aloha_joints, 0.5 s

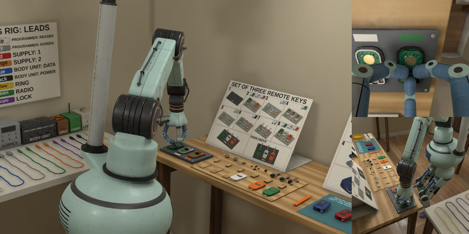R joints -54 55 76 -8 45 -19, 336 498 20, 0 0 -100, 20 98 0, 8, tips 0 -12 133, 11 6 133, -11 6 133. Torso joints 287. Base. Camera -509 -1327 770, 40 87 -30, 91 -41 2
[-0.942, 0.957, 1.323, -0.144, 0.788, -0.330, 0.06, 0.000, -0.012, 0.133, 0.011, 0.006, 0.133, -0.011, 0.006, 0.133, 0.287, 0.000, 0.000, 0.000]

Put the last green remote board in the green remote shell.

[-0.941, 0.965, 1.320, -0.145, 0.784, -0.333, 0.11, 0.000, -0.017, 0.133, 0.015, 0.008, 0.133, -0.015, 0.008, 0.133, 0.287, 0.000, 0.000, 0.000]
